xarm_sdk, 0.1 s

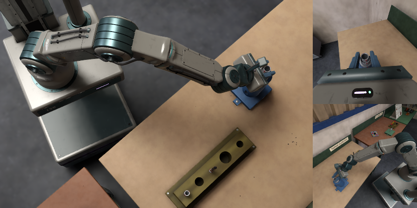R 397 636 242, -1 82 -57, 100 2 1, 31. Camera 646 108 1478, -23 12 -97, 42 91 1
arm.set_servo_cartesian([396.8, 636.0, 241.9, 179.0, -55.3, 92.1])
arm.set_gripper_position(237)

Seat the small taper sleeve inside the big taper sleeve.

arm.set_servo_cartesian([396.4, 635.5, 247.3, 178.7, -55.5, 92.4])
arm.set_gripper_position(330)
